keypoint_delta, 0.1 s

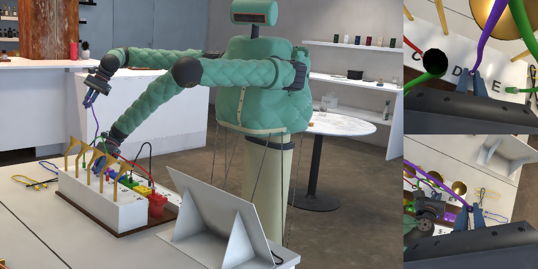R -487 379 1922, -42 85 -31, -90 -34 29, 12. L -418 640 1799, -41 74 -53, -79 0 61, 13. Base. Camera 780, 2 25 97, 100 -6 0

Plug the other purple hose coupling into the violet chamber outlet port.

R500500500489496503511504496 L500504499509501495489501510 B500500500
